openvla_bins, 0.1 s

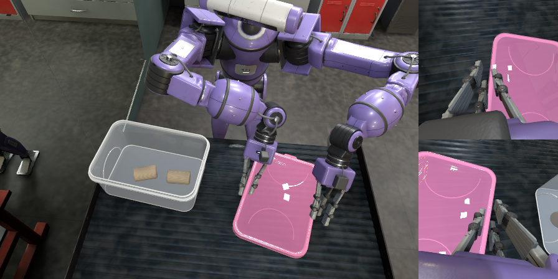R 125 154 990, -25 92 31, -93 -32 18, 16. L 334 225 937, -21 93 30, -98 -18 -13, 16. Camera 932, 0 -58 -81

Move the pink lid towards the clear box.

123 127 129 128 128 128 113 133 129 127 128 128 128 29
